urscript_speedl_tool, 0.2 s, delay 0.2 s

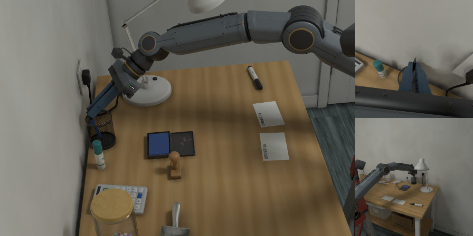R -330 1044 1407, -74 62 -27, -33 1 94, 8. Camera 1970, -4 61 79, 100 7 0

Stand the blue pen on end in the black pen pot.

speedl(in_tool([-0.004, 0.000, 0.006, 0.00, 0.00, 0.00]), a=5)
rq_move(203)
